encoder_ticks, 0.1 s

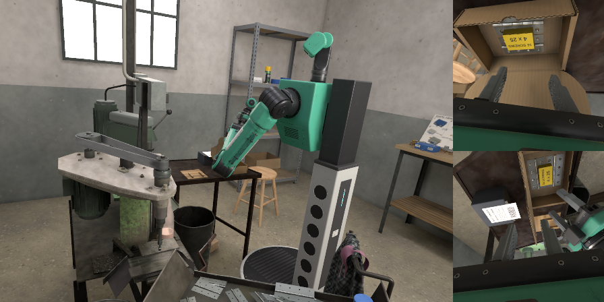R joints 58 24 -53 87 71 -88 -32, 659 -59 450, 6 41 -91, -99 14 0, 36. L joints 28 15 -44 102 19 -86 22, 596 40 316, 43 -18 -89, 42 91 2, 64. Torso joints 652. Base. Camera -765 1164 836, 75 -60 -27, -60 -79 9
2710,2318,1446,3034,2861,1052,1685,36,2370,2214,1549,3210,2269,1066,2303,64,652,0,0,2048

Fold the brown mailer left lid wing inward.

2710,2318,1446,3034,2861,1052,1685,36,2443,2267,1562,3201,2459,1012,2103,50,652,0,0,2048
